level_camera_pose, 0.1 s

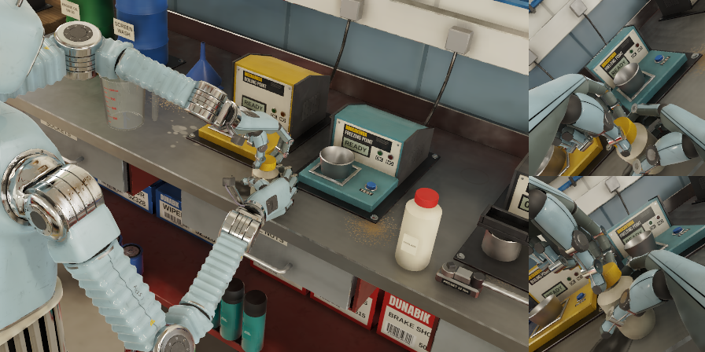R 42 898 1296, -51 29 81, 84 -2 54, 55, tips 16 56 128, 25 127 127, 7 129 128, -11 131 123, -28 126 106. L 54 843 1291, -1 100 0, -76 -1 -64, 36, tips 16 -63 127, 26 -115 127, 6 -116 128, -10 -65 57, -22 -62 51. Camera 950, 3 57 82, 100 -6 0
R511725574449529581584498554055t500500500i500500500m500500500r500500500l500500500 L514711573499600500424499436036t500500500i500500500m500500500r500500500l500500500

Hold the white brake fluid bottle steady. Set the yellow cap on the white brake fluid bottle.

R511725574449529581584499554040t500514499i499486499m500491499r500495500l500498500 L513711573499600499406499467021t501484498i498512498m500512497l501499499
